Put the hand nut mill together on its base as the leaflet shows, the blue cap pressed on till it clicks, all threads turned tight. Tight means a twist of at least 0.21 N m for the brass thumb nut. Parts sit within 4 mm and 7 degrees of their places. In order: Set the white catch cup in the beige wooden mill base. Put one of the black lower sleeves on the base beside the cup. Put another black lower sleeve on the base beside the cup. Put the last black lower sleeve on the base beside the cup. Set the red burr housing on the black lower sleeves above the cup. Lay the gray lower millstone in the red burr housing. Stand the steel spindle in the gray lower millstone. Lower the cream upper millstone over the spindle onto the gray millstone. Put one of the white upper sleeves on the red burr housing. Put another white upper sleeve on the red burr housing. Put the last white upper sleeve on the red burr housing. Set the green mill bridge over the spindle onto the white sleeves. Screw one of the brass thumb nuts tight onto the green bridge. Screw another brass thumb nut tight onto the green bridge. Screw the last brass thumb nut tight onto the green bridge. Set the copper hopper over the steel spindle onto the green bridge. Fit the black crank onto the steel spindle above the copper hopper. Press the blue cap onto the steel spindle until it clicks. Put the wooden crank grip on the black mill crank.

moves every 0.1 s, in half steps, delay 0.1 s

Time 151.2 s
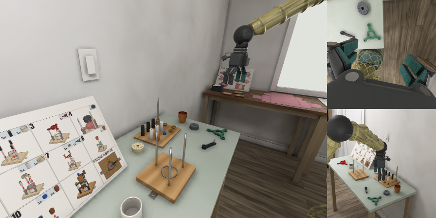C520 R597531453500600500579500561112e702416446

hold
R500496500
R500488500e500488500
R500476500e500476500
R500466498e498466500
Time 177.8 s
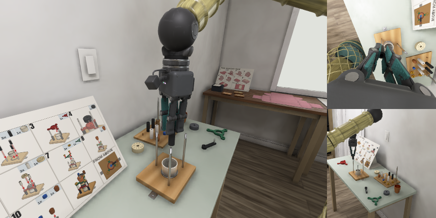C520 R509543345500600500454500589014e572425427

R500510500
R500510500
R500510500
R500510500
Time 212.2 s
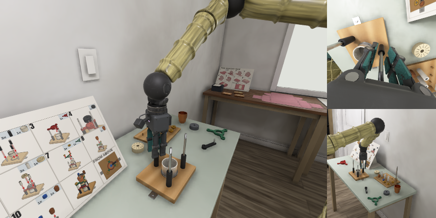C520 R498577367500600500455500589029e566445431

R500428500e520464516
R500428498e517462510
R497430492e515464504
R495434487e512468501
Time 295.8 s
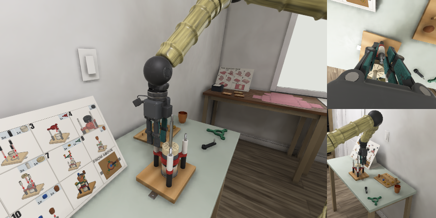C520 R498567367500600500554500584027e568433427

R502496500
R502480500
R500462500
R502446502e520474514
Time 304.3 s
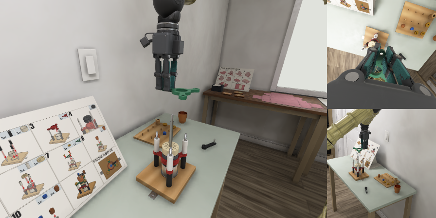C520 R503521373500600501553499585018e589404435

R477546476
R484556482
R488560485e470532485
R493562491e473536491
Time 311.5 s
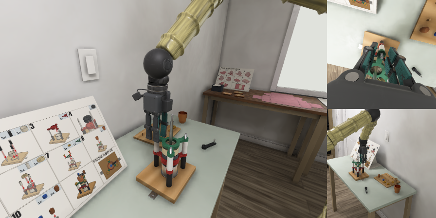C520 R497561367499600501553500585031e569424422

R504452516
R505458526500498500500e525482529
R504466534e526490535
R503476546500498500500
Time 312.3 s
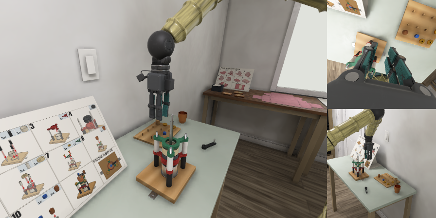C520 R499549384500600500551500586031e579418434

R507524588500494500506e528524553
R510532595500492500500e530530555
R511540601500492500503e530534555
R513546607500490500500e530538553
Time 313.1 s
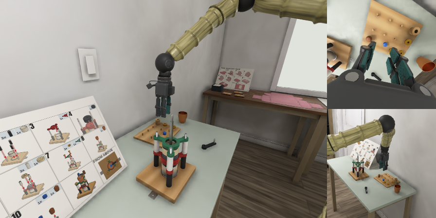C520 R503566428500600500540500592040e592433458

R511548603500492500500e526544537
R510546589502494502500e519542530
R508544572
R505538544
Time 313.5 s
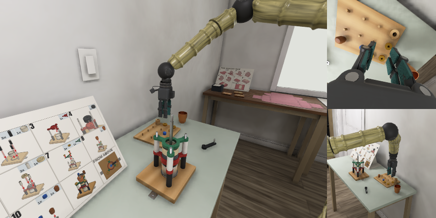C520 R505577450500600499535501594040e597443467

R504532520
R501520506500498500500
R500506500
hold
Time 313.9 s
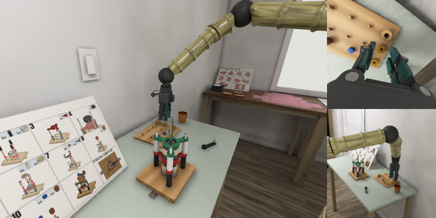C520 R505583454500600499534501594040e597448468

hold
R502502498
R502512498
R504524498502502500500
R504534498
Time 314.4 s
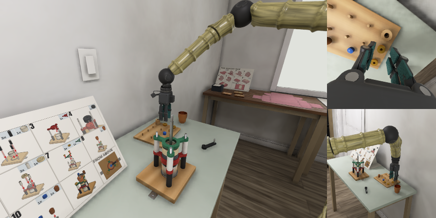C520 R506584454500600499534501594040e596448467

R502536496e492522497
R502530498
R502524500
R500512498
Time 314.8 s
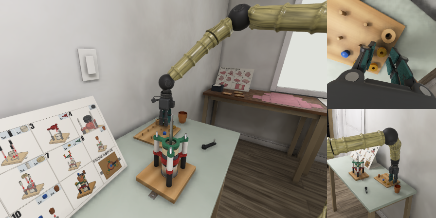C520 R506591454500600500535500594040e594452466

hold
hold
R502498498500500502475
hold
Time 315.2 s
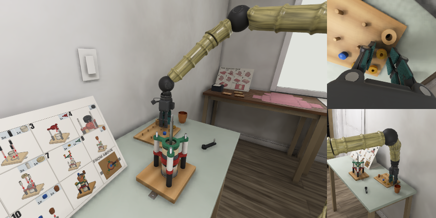C520 R506593454500600500535500594040e593453466

hold
hold
hold
hold
R500478496
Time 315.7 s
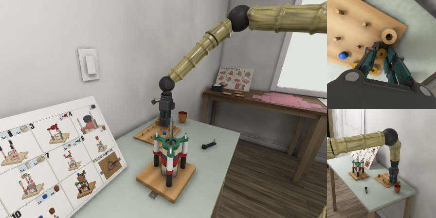C520 R506593454499600500535500594025e593453466

R499456492500498500500
R500440480500494500500
R502434466500486498500e517464504
R501430450502474498500e514466502
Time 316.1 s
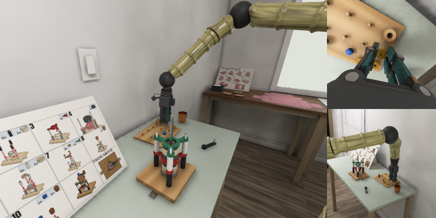C520 R506586452499600500533500594025e595448467

R499430436500460500500e510462497
R502428421500444500500e505458491
R503426411500432498500e503466492
R502432407500426498500e501470490
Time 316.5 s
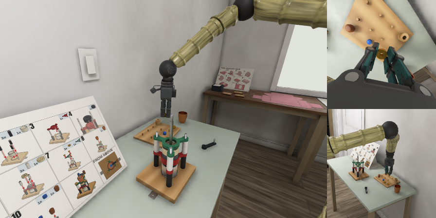C520 R506570439499600500504500600025e598439466

R500440409500424500500e497476488
R501446415500422500500e495478487
R501446419500422500500e493480487
R502448421500422498500e491484487
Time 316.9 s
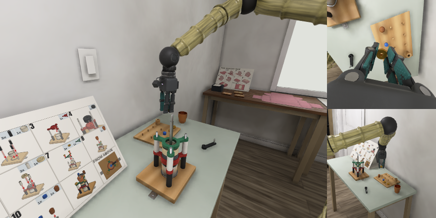C520 R507557419499600501448499585025e598433463

R502450423498422498500e488486485
R502452425498422500500e490486485
R502452427500424500500e488488483
R500452428500424500500e486488481
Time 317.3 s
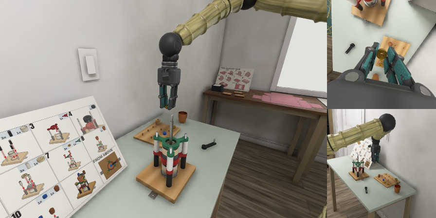C520 R508546402500600500409500541025e595429460

R502454423500422500500e482488478
R502456421500422500500e481486476
R502458421500422500500e477490472
R501462419500424500500e475492471
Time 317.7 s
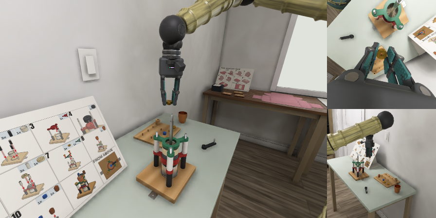C520 R508536386500600500401500483025e592426455

R501466419500430500500e473494469
R502474423498438500500
R501484432498446500500
R501492438500454500500
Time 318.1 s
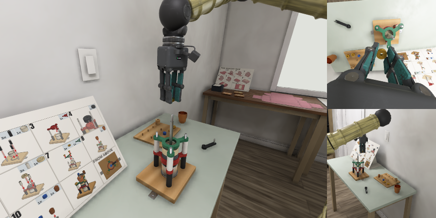C520 R508528369500600500424500435025e586425448

R502498439500460500500e473506469
R500508446500464500500e473512473
R501518452500468500500e473514475
R502528458500470500500
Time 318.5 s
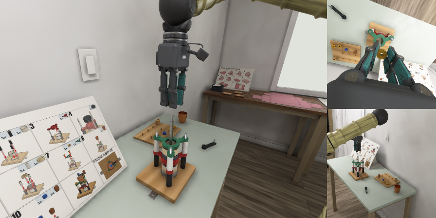C520 R509528356500600501449501414025e580425441

R500538464498472500500
R501546470498474500500
R502550478500476500500
R500560484500480500500e478534486
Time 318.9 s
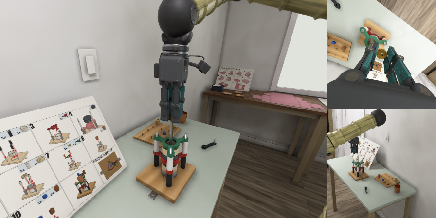C520 R509536348500600500469500405025e574429436

R501564488500484502500e481538492
R501556494500490502500
R500538498
R500518500
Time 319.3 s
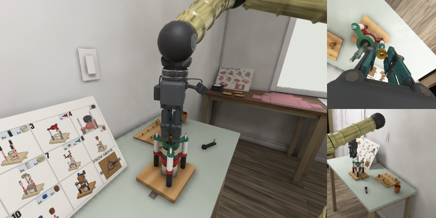C520 R509549345500600501481501402025e570436433

R502504498
hold
hold
R500500500
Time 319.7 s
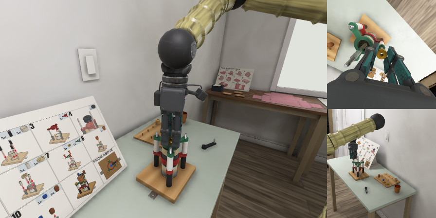C520 R509552345499600501481500402025e569437432

R500504498
R502508498500500498500
R502510498
R502510498
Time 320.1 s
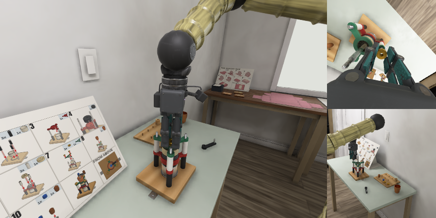C520 R509553345500600500481500402025e569438432

R502510498
R502510498
R500510498
R500512500
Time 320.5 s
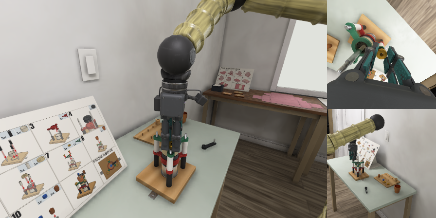C520 R509555344500600501481501402025e568439431

R500500500
hold
hold
hold
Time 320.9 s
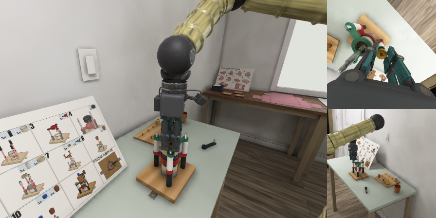C520 R509555345500600501481501402025e568439431

hold
hold
hold
R500498498
R500494498
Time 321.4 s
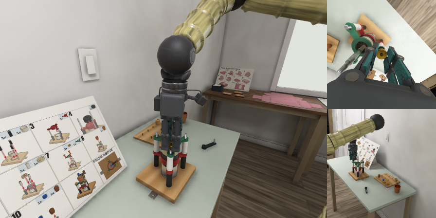C520 R509555345500600500481501402025e568439431

hold
R500496500
R498502502
R498506502
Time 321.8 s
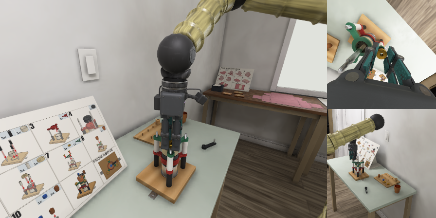C520 R509554344500600500481500402025e568438431

R500510500
R502510498
R502510498
R500508498
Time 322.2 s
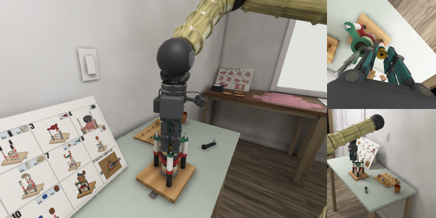C520 R509557345500600501481501402025e568439430

R500510500
R502510500
R502506498
hold
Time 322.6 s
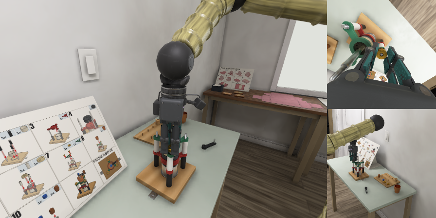C520 R509558345500600500481501402025e567440430

hold
R500500498
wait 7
R500502498500532500504
R502506498500564500500e499492494
R502506498500584500500
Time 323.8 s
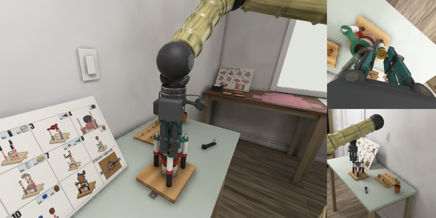C520 R509558345501600500465501406025e567439429

R502506498500596500500e499484488
R502506498500602500500
R502506496500604500500e496480482
R502506496500604500500
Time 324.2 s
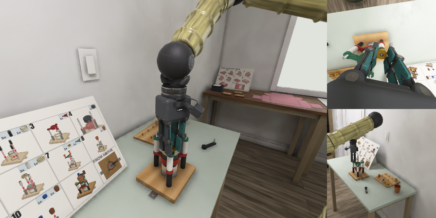C520 R509558345500600500412500453025e567435427

R500506496500606500500e495478476
R500506496502606500500
R500506496502606500500e495476472
R500506496500606500500
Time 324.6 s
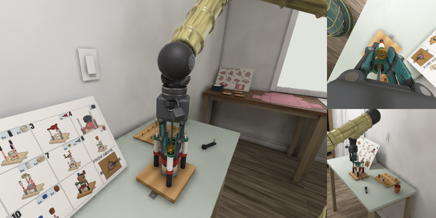C520 R509558345500600501405500530025e567429422

R500506496500606500500e497474468
R500506496500606500500
R500506496500606500500e496470462
R500506496500606500500
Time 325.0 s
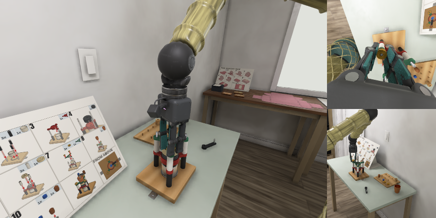C520 R509558345500600500455500589025e566423416

R500506496500606500500e497468454
R500506496500606500500
R500506496500604498500e496470448
R500506496500594498500e497474452
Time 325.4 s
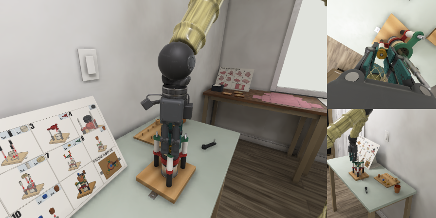C520 R509558345500600500533500595025e566415406

R500506496500574500510
R500506496500518500500e497500488
R500506496500458500500
R500502502500420500500e499530544
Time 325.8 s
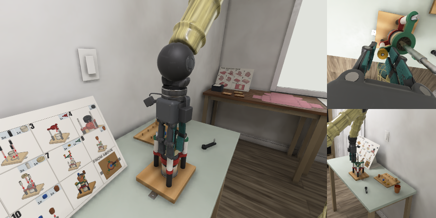C520 R509559344500600500560499580035e566411399

R500498502500402500500
R502498502500396500500e500538552
R500500498500394500500
R500500500500394500500e501538544
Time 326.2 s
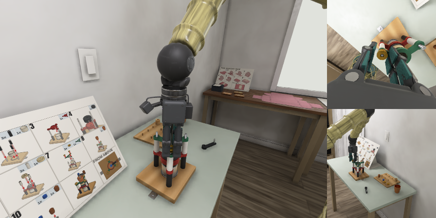C520 R509559345500600501490499600035e566418410

R500500500500394500500
R500500502498392500500e502534538
R500500500498392500500e502534534
R500500500500396500500e503530530
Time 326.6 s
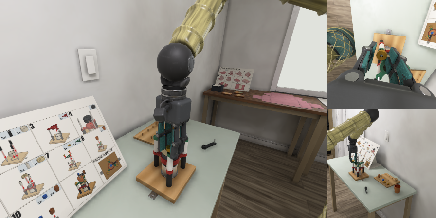C520 R509559345501600500421500561035e566426418

R500500498500398502500
R500500498500398502500e503526524
R502500500500400500500
R502500502500400500500e502526522
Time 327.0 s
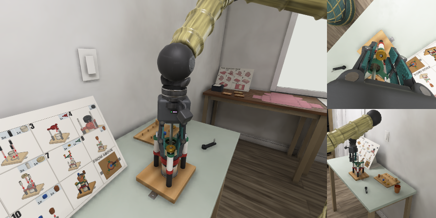C520 R509559344500600501401500487035e566432424

R500500500500398500500
R500500498500398500500e502524518
R500498498498400500500
R500500500500400500500e501522514
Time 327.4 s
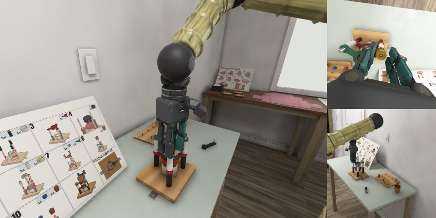C520 R509559344500600500438500422035e567437428

R500500500500398500500
R500500500500398500500e501520512
R500500500500398500500
R502502500500408500500e501518510
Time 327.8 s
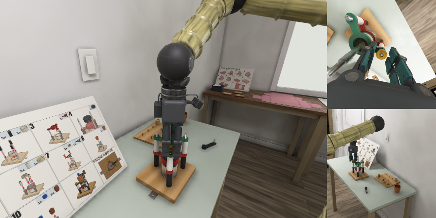C520 R509559345500600500511500401035e567442431

R502502500500434500500
R500502498500472500485
R500500498500522500500
R502500498500564500500e500492496
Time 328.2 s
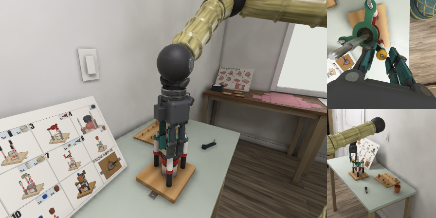C520 R509560345500600500545500411027e567444432

R500500500500588500500
R500500498500600500500e499484490
R500500498500604500497
R500500498500604500500e499482488
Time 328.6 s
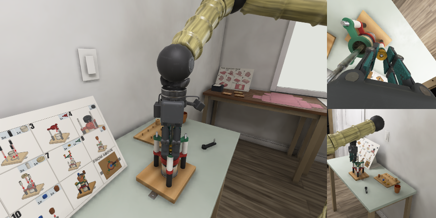C520 R509560345500600500479500402023e567441430

R500500498500604500500
R500500498500604500500e499482488
R500500498502602500500
R500500498500602500500e498478484
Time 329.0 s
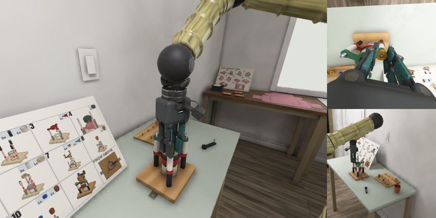C520 R509560345500600500416500446023e567437428

R500500498500604500500
R500500498500604500500e498476480
R500500496500604500500
R500500496500604500500e497474476
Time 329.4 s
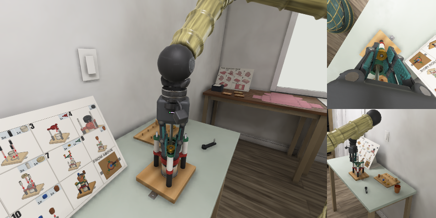C520 R509560345500600500402500521023e566432423

R500498496500604500500
R500498496500602500500e497474470
R500498496500602498500
R500498496500604500500e498470464
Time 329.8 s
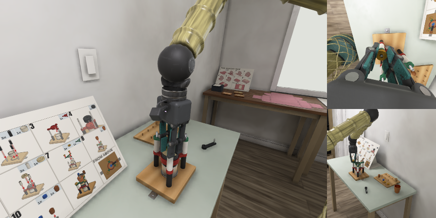C520 R509560345500600500446500584023e566426418

R500500496500604500500
R502500496500604500500e498468458
R502500496500604500500
R502500496500598500500
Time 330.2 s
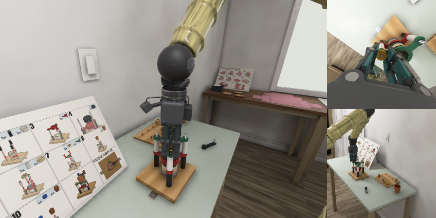C520 R509560345500600500523500597023e566419410

R502500496500586498500e499472454
R502500496500564498500e499484468
R502500496500532500500
hold
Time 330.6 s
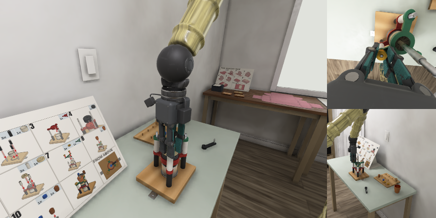C520 R509560345500600500571500570023e566412400

hold
R500500498500500500500
hold
hold
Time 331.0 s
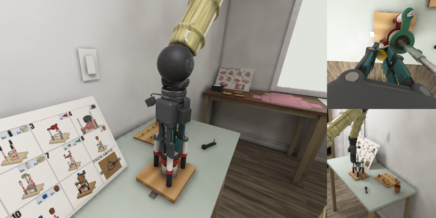C520 R509560345500600500573500569023e566412399

hold
R500500500500500500500
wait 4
R500500498500468500512
R502498496500434500500e497524532
R502498498500414500500
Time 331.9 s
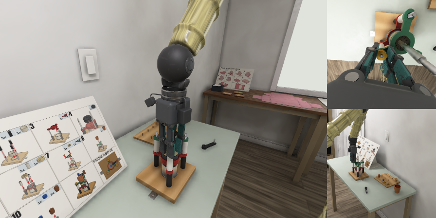C520 R509560345500600500566500575028e566412400

R500500500500404500500e499536550
R500500498500398500500
R500500500500396500500e501536546
R500500500498396500500
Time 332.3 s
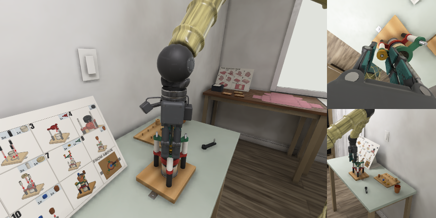C520 R509559345500600501501499600035e566419410

R500500500498398500500e502534538
R500500500500398500500
R500500500500396502500e503530530
R500500498500396500500
